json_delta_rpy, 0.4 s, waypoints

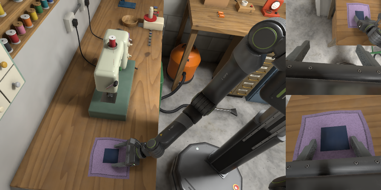R 574 -386 16, 61 -54 -58, -66 -75 0, 80. L 590 -34 295, 26 -50 -82, -75 -64 15, 110. Camera 733 -126 891, -45 -42 -79, -77 64 10

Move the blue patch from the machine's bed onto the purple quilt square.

{"right": {"position": {"x": -14.6, "y": 12.8, "z": 41.6}, "rotation": {"roll": 0.0, "pitch": -0.3, "yaw": -0.1}, "grip": 0.85}, "left": {"position": {"x": 0.1, "y": -0.5, "z": -0.1}, "rotation": {"roll": -0.1, "pitch": -0.1, "yaw": 0.0}}}
